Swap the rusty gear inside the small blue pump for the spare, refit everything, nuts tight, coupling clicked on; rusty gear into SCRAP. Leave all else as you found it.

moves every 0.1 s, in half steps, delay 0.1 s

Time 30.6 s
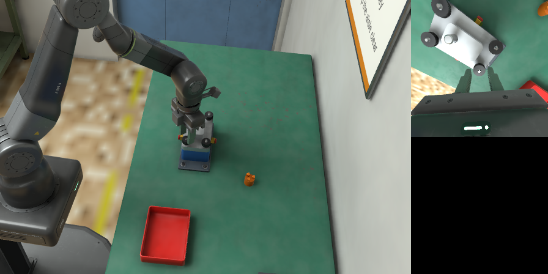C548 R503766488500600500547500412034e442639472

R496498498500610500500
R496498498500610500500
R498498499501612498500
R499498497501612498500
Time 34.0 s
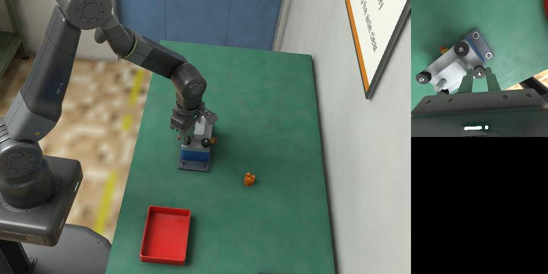C548 R503768488500600500452500412027e443640473

R496500498500390500500
R496500498500388500500
R496500498500390500500
R496500498500390500500
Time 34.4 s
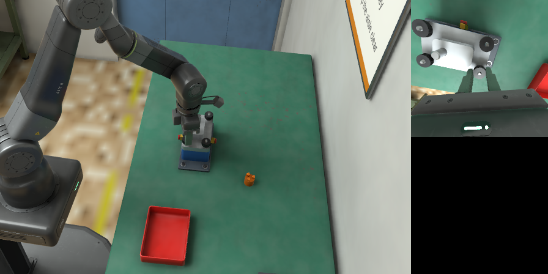C548 R503768488500600501533500406026e443639473

R496500498500390500500
R497500496500390500500
R497500496500388500500
R497500496498388499500
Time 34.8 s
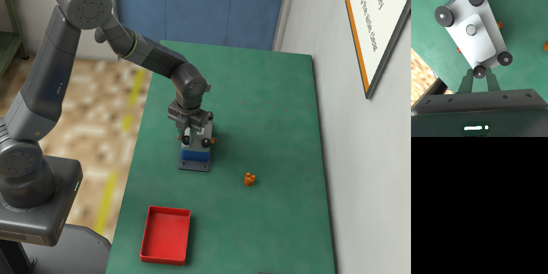C548 R503768488500600501592500460026e443640473

R497500496498390499500
R499500497500390500500
R499500497500390500500
R499500497501390498500
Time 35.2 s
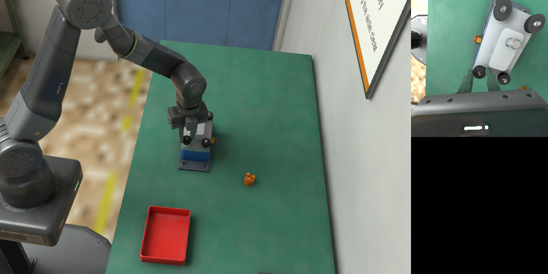C548 R503768488500600500591500542026e443640473

R499500497501388498500
R499500497500388500500
R499500497500388500500
R499500497501390498500
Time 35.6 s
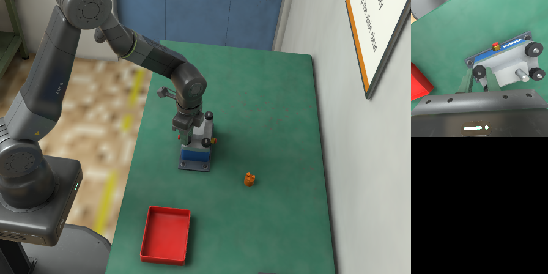C548 R503768488499600500531500595026e443640473

R499500497501414498500
R501500498500458500500
hold
hold
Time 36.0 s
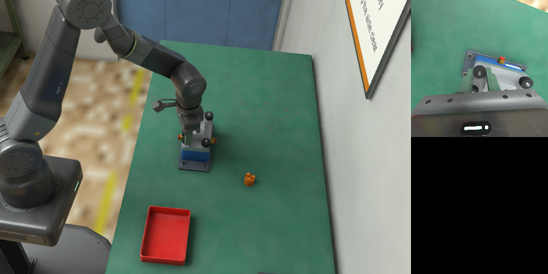C548 R503768488500600500472500596026e443640473

R498498499500500500500
hold
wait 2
R499498497500500500510
R499498497500500500508
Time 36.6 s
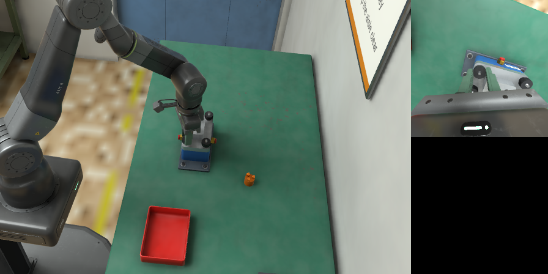C548 R503768488500600500471500596026e443640473

hold
hold
hold
R498494499
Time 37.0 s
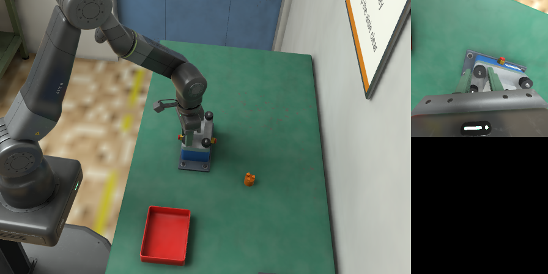C548 R503768488499600500471500596034e443639473

R497486501501504498500
R497486501501538498500
R498494499500582500500
R499498497500604500500
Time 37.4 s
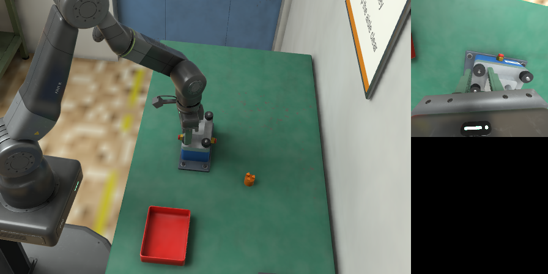C548 R503766488500600500491500600034e442639472

R499498497500610500500
R498498499500610500500
R498500499500610500500
R498500499500610500500
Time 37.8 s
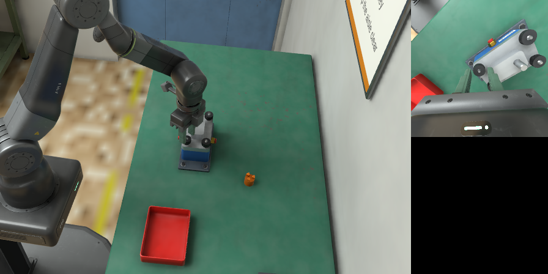C548 R503766488500600500567500574034e442639472

R498498499500610500500
R498498499500610500500
R496498498500610500500
R497498496500610500500
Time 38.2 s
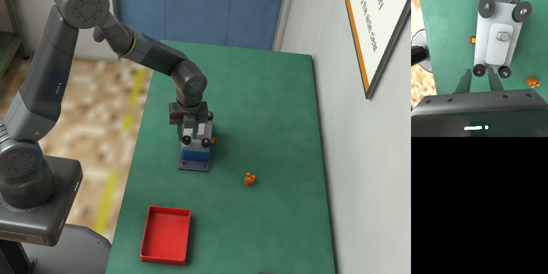C548 R503766488500600500600500501034e442639472

R499498497500610500500
R498500499500612500500
R498500499500612500500
R498498499500610500500
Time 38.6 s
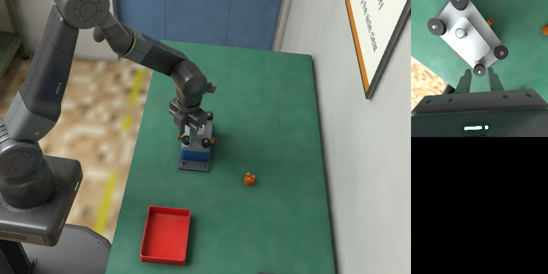C548 R503766488500600500567500426034e442639472

R498498499500610500500
R496498498500610500500
R497498496500610500500
R499498497501610498500
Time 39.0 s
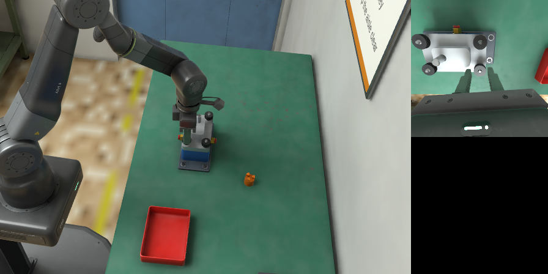C548 R503766488500600500491500400034e442639472

R498498499501610498500
R498498499500610500500
R498500499500610500500
R498500499500610500500
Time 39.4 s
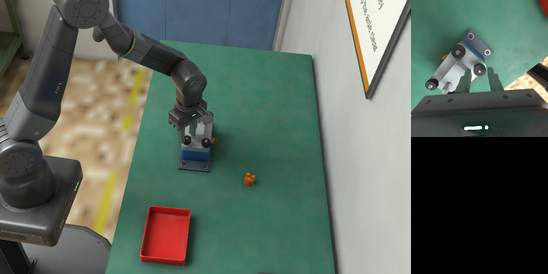C548 R503766488500600500420500440034e442639472

R498498499500610500500
R499502497500610500500
R497506496501610498500
R496508498501610498500
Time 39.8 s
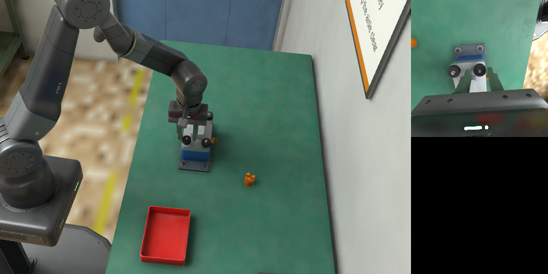C548 R503766488500600500402500518034e442639472

R498508499500608500500
R498506499500574500500
hold
R498498499500504500500
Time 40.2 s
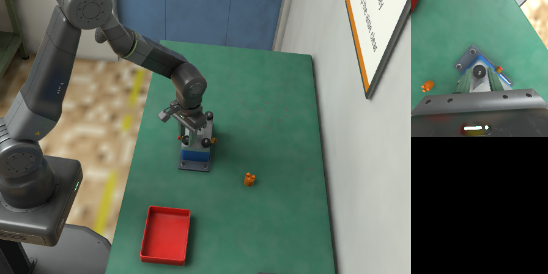C548 R503768488500600500432500573034e443640473

hold
R498498499500500500466
hold
hold
hold
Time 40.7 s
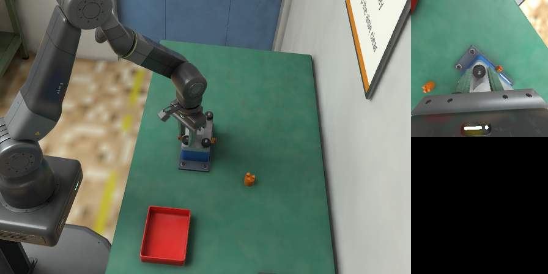C548 R503768488500600500432500574034e443640473

hold
hold
R496500498500498500500
R496500498502464501500
R496500498502418501500
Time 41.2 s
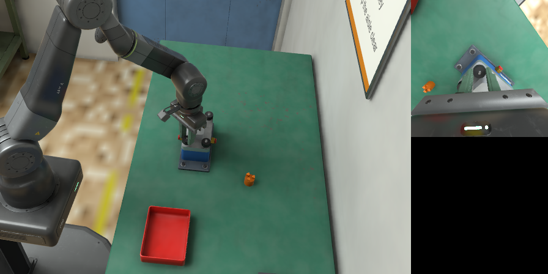C548 R503768488500600500432500573027e443640473

R497500496500396500500
R497500496500392500500
R497500496500390500500
R497500496500390500500
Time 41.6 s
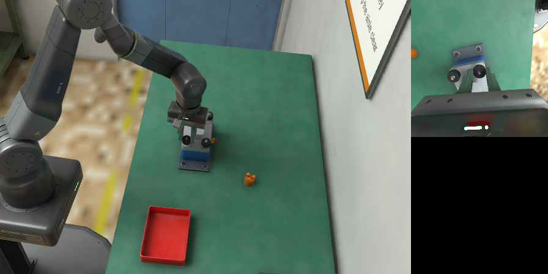C548 R503768488500600500401500512027e443640473

R499500497500390500500
R499500497500390500500
R499500497500390500500
R498500499500388500500
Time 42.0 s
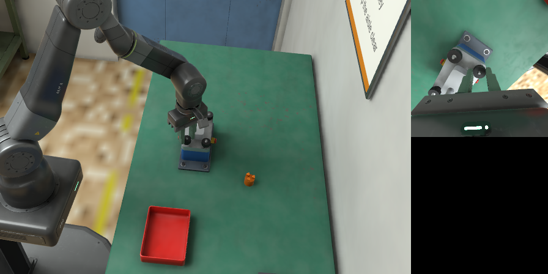C548 R503768488500600500424500435027e443639473

R498500499500390500500
R498500499500390500500
R498500499500390500500
R498500499500390500500
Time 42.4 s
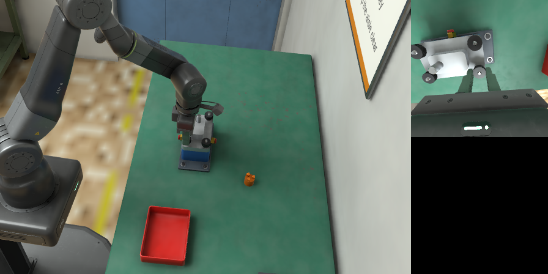C548 R503768488500600500497500400026e443639473

R498500499500390500500
R498500499500390500500
R498500499500390500500
R498500499500390500500
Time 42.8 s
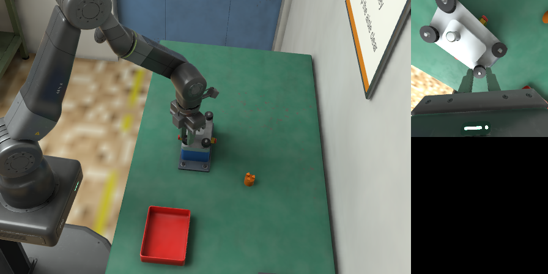C548 R503768488500600500572500430026e443639473

R498500499500390500500
R498500499500390500500
R498498499500390500500
R498496499500390500500
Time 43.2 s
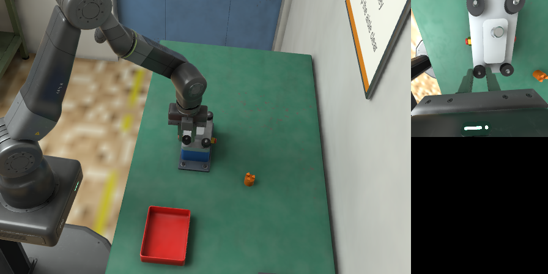C548 R503768488500600500600500506026e443640473

R498496499501390498500
R498494499501394498500
R498494499500426500500
R498496499500470500500
